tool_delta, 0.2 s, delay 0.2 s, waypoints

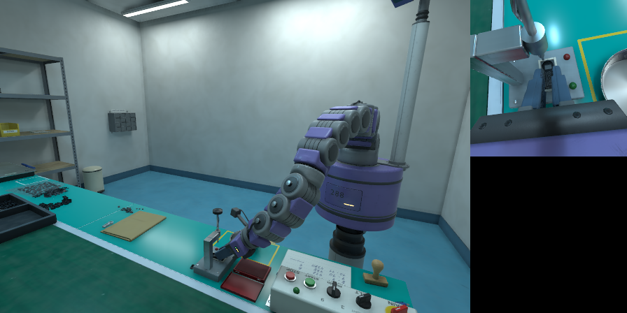R -38 474 663, -66 66 35, 46 -1 89, 15. Base. Camera 520, 0 21 98, 100 -1 0

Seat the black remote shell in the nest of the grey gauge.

R500500500501499499508 B501500500
